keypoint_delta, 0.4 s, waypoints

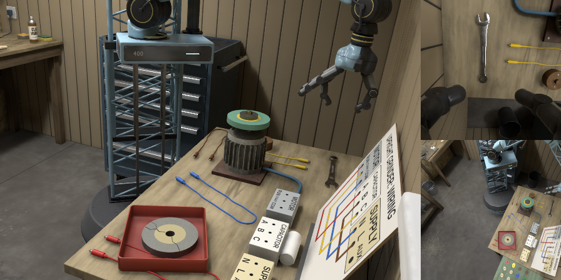R 423 355 1137, -7 100 1, -94 -7 33, 66, tips 0 -46 172, 30 124 157, 0 43 174, -30 124 157. Base. Camera 575, 3 40 91, 100 -7 0

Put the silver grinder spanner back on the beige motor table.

R449433512541492486491508469t500490504i500500501m500511504r500500500 B500500500
